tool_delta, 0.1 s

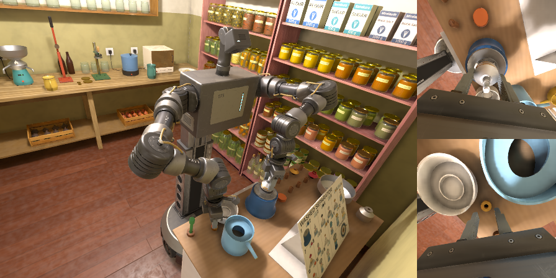R 102 771 560, 10 99 2, 19 0 -98, 35. L 340 664 697, 0 100 0, 7 0 -100, 53. Base. Camera 1685, 6 55 83, 99 -11 0

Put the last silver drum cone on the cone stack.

R500500500 L500500500500500500507 B500500500
